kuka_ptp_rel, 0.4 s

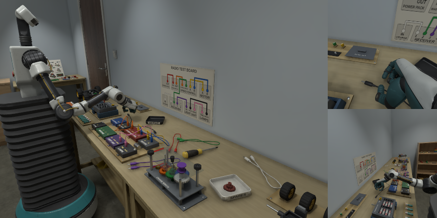R joints 12 26 101 42 -65 25, 530 -282 43, 9 51 -86, 98 -18 0, 8, tips 18 30 107, 18 64 108, 6 43 74, -10 40 67, -22 39 60. Torso joints 341. Base. Camera -95 -1645 533, 53 79 -31, 82 -57 -3

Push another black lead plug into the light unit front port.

PTP_REL {A1 0.89, A2 -6.70, A3 -3.00, A4 -5.64, A5 0.27, A6 -2.72}
GRIP(8.2)
